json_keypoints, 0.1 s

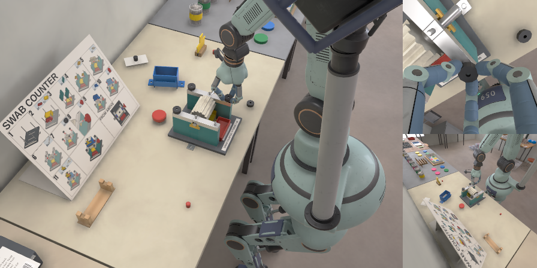R 248 -90 118, 1 0 -100, -93 -38 -1, 18, tips 0 -20 146, 14 9 145, -12 10 145. Base. Camera 1 784 1013, 23 -60 -77, -92 -39 2
{"arm": {"points": [247.4, -89.6, 237.7, 266.1, -82.9, 117.8, 230.8, -97.3, 117.6], "thumb": [0.0, -19.7, 145.7], "index": [13.5, 8.5, 144.6], "middle": [-11.7, 10.1, 144.6]}, "base": [0.0, 0.0, 0.000]}

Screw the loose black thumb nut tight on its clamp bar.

{"arm": {"points": [248.0, -89.3, 237.8, 260.0, -85.3, 117.8, 237.6, -94.3, 117.7], "thumb": [0.0, -15.2, 143.7], "index": [8.1, 7.0, 142.1], "middle": [-7.7, 3.6, 141.1]}, "base": [-0.1, 0.1, 0.000]}
